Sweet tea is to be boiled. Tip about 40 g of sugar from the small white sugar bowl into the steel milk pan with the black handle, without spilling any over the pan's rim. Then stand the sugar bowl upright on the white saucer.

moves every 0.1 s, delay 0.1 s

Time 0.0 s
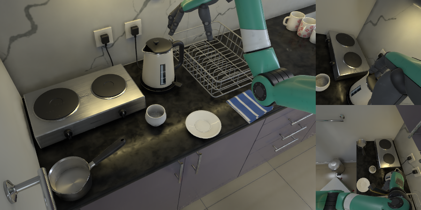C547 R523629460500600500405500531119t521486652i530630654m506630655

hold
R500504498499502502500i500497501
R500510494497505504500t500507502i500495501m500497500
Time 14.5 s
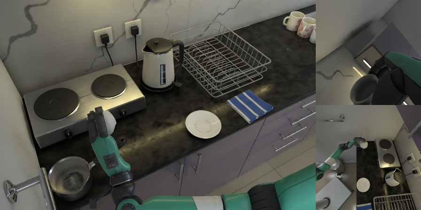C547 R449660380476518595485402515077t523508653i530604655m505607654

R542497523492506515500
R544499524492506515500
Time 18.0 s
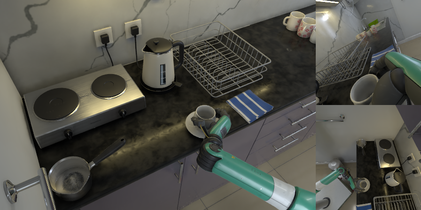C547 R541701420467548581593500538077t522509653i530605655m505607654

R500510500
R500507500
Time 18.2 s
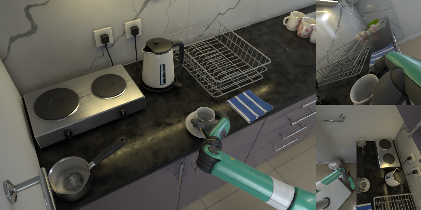C547 R541703420467548581593500538077t522509653i530605655m505607654

R500504500t501515500i500491500m500495500
Rt499500500i500499500m500499500
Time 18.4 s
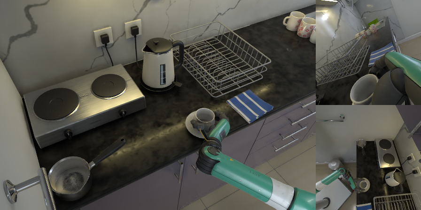C547 R541704420467547582593500538077t522508653i530605655m505607654

Rt500499500i500501500m500501500
Rt500499500i500502500m500502500
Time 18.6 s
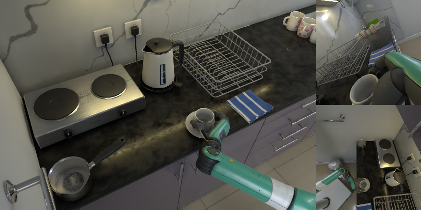C547 R541704420467547582593500538080t522506653i530605655m505608655

Rt500499500i500502500m500503500
Rt500499500i500503500m500503500
Rt499493500i500510500m500508500
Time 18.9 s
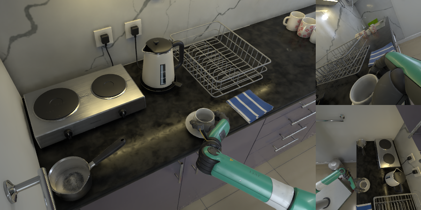C547 R541705420467548581593500538083t523505653i530607655m505610655

Rt499491500i500512500m501509500
Rt499493500
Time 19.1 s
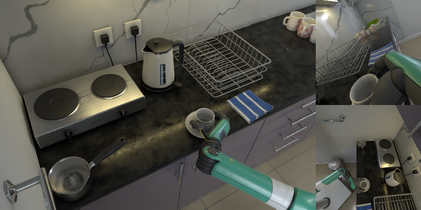C547 R541705420467548581593500538089t522503653i530611655m505613655

hold
hold
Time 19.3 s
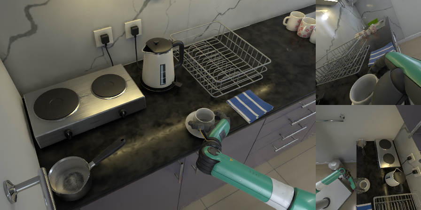C547 R541705420467548581593500538102t521497653i530619655m506619655

hold
R502495496t500498500i500502500m500503500
R504489491t500497500i500503500m500504500
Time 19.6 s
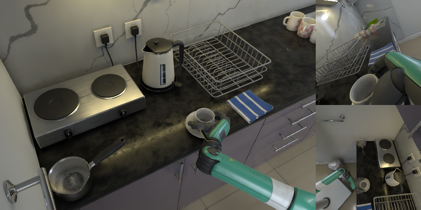C547 R541705420467548581593500538103t521496653i530620655m506619655

R507482486t500497500i500503500
R508476482t500498500i500503500m500503500
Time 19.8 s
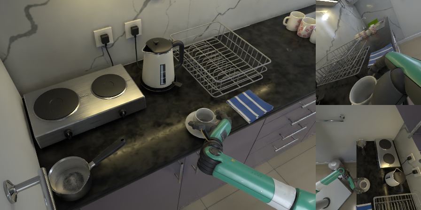C547 R542702418467548581593500538107t521494653i530622655m506622655

R510469477t500498500
R511463475t500497500i499502500m500503500
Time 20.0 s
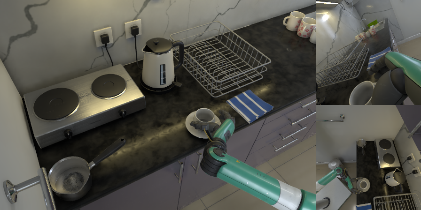C547 R544697414467548581593500538111t521492653i530624655m506623655

R512460474i499502500
R511461476t500498500i500502500m500502500
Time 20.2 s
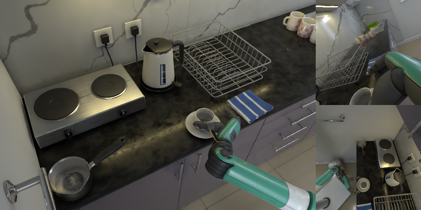C547 R546689408467548581593500538114t521491653i530625655m506625655

R509467480
R507474485
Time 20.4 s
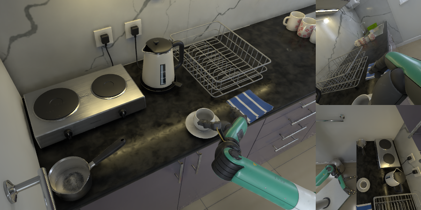C547 R548680403467548581593500538117t521489653i530627654m506626655

R504485492
hold
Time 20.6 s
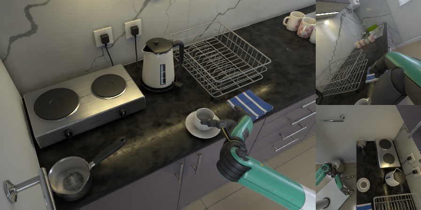C547 R550675399467548581593500538118t521489652i530627654m506627655

R499500500
hold
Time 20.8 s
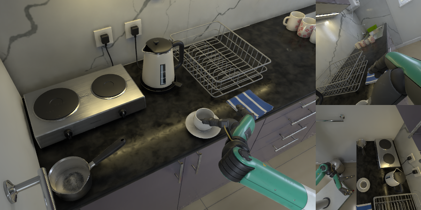C547 R550673398467548581593500538118t521489652i530627654m506627655

R500500500
hold
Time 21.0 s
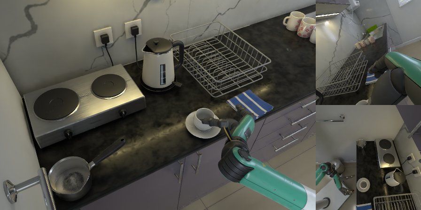C547 R550673398467548581593500538118t521489652i530627654m506627655

hold
hold
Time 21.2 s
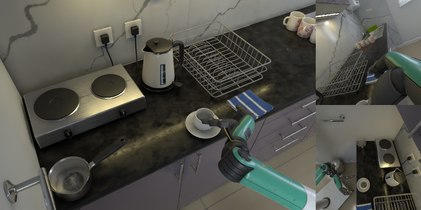C547 R550673398467548581593500538118t521489652i530627654m506627655

hold
hold
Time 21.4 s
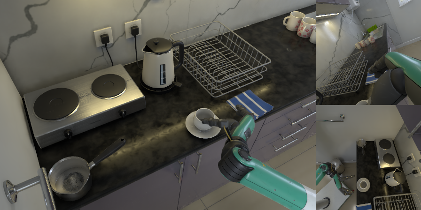C547 R550673398467548581593500538118t521489652i530627654m506627655

hold
hold
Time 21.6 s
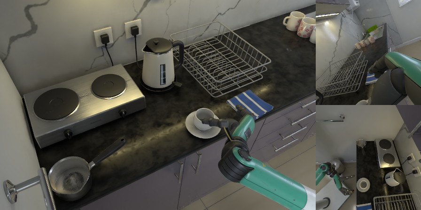C547 R550673398467548581593500538118t521489652i530627654m506627655

done
